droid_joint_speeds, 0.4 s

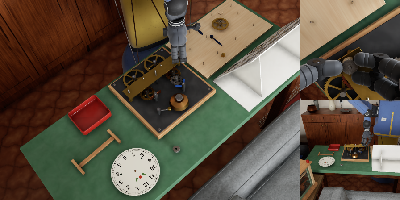R joints 133 30 -131 125 -56 21 -163, 622 -145 914, -1 0 -100, 94 -33 -1, 15, tips 0 -23 158, 15 15 160, -15 14 160. Torso joints 551. Camera 1396 -489 1929, -52 13 -84, 39 91 -10

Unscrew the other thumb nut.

[-0.19, 0.12, 0.28, 0.00, -0.27, -0.07, 1.11, 0.81, 0.000, -0.015, 0.001, 0.000, 0.024, -0.002, 0.000, 0.027, -0.001, 0.002]
